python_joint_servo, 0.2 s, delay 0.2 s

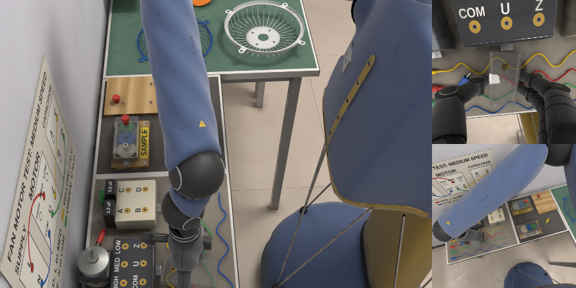R joints 116 -18 -110 102 -59 19 -56, 480 346 23, -1 -2 -100, -5 -100 2, 53, tips 0 -39 176, 15 37 178, -15 37 178. Torso joints 560. Base. Camera 403 841 1093, 3 -62 -79, -100 -5 0
arm.servo_j([2.018, -0.316, -1.911, 1.783, -1.028, 0.330, -0.978])
arm.gripper.move(0.053)
arm.move_thumb(0.000, -0.039, 0.176)
arm.move_index(0.015, 0.037, 0.178)
arm.move_middle(-0.015, 0.037, 0.178)
torso.move(0.560)
base.move(0.000, 0.000, 0.000)

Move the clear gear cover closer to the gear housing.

arm.servo_j([2.041, -0.300, -1.886, 1.792, -1.044, 0.354, -0.970])
arm.gripper.move(0.037)
arm.move_thumb(0.000, -0.013, 0.169)
arm.move_index(0.015, 0.017, 0.173)
arm.move_middle(-0.015, 0.016, 0.173)
